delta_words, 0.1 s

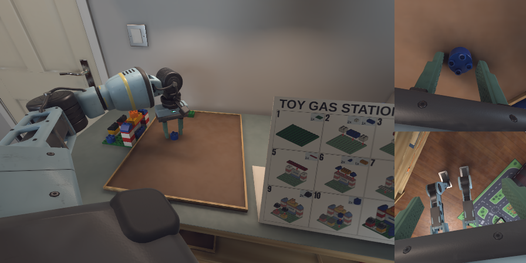R 249 245 -69, 0 100 0, 60 0 -80, 110. L -93 394 564, 0 100 0, -91 -1 -41, 46. Base. Head 53 34. Camera 423, 0 57 82, 100 0 0

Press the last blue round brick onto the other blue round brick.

L right 0 ccw 1 close 40 B500500500
